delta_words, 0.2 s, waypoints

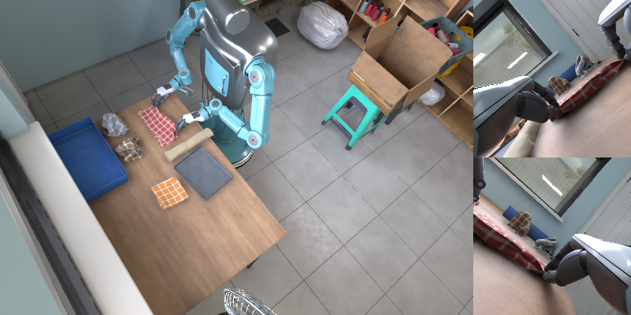R -236 1476 1108, -46 79 -42, -64 -61 -46, 0, tips 12 34 125, 18 48 124, 5 50 125. L -99 1476 970, -54 79 -29, 64 61 46, 0, tips 16 -48 123, 22 -59 125, 4 -44 121. Base. Camera 1505, 12 87 48, 99 -13 0

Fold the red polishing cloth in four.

R right 0 tipaway 0t506526490i502488494m500493496 L left 7 near 4 tipaway 0t502480489i498515494m500501499 B501500500
